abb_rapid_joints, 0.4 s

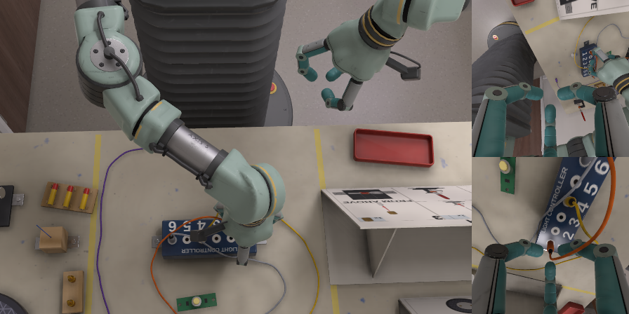R joints 87 -6 -99 48 -116 98 34, 587 62 70, -1 0 -100, -99 17 1, 26, tips 0 -21 132, 18 11 133, -19 11 133. L joints 93 53 -65 121 -105 114 45, 397 183 284, 0 -34 -94, 98 17 -6, 25, tips 0 20 132, 18 -11 132, -18 -10 133. Torso joints 368. Base. Camera 840 8 1055, -38 4 -92, 3 100 3
T_ROB_R: MoveAbsJ [87.1,-6.3,-99.0,48.5,-116.1,97.8,34.4], vmax, fine, tool0;
T_ROB_R: g_MoveTo 26.2;
T_ROB_R: Set_thumb [0.0,-20.6,132.3];
T_ROB_R: Set_index [18.3,10.7,132.7];
T_ROB_R: Set_middle [-18.7,10.7,132.9];
T_ROB_L: MoveAbsJ [92.7,53.2,-65.1,120.6,-105.3,113.8,45.0], vmax, fine, tool0;
T_ROB_L: g_MoveTo 25.1;
T_ROB_L: Set_thumb [0.0,20.5,132.1];
T_ROB_L: Set_index [17.8,-10.5,132.5];
T_ROB_L: Set_middle [-17.8,-10.3,132.5];
Set_torso [367.9];
Set_base [0.0,0.0,0.0];

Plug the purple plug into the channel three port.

T_ROB_R: MoveAbsJ [95.6,4.8,-95.6,68.1,-113.6,102.7,40.3], vmax, fine, tool0;
T_ROB_R: g_MoveTo 26.0;
T_ROB_R: Set_thumb [0.0,-20.2,132.7];
T_ROB_R: Set_index [18.8,11.0,133.0];
T_ROB_R: Set_middle [-18.4,10.4,132.8];
T_ROB_L: MoveAbsJ [92.3,51.3,-65.9,121.3,-106.6,113.5,46.4], vmax, fine, tool0;
T_ROB_L: g_MoveTo 25.0;
T_ROB_L: Set_thumb [0.0,20.4,132.1];
T_ROB_L: Set_index [18.0,-10.5,132.6];
T_ROB_L: Set_middle [-17.5,-10.2,131.7];
Set_base [0.1,-0.1,0.0];
